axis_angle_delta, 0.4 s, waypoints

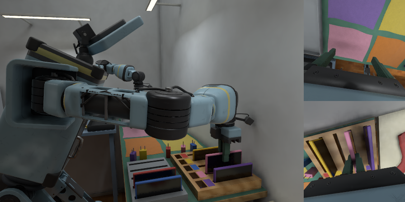R 604 -261 885, 0 0 -100, 1 -100 0, 10. L 387 373 983, 0 0 -100, 0 -100 0, 110. Base. Camera 242 -774 1176, 20 97 -13, 98 -20 -3

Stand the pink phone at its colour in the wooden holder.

right position: 0.0 0.0 -1.9; rotation: 0.81 0.40 -0.44 0.1; gripper: 0.7
left position: 0.0 0.0 0.0
base: 0.0 0.0 0.0
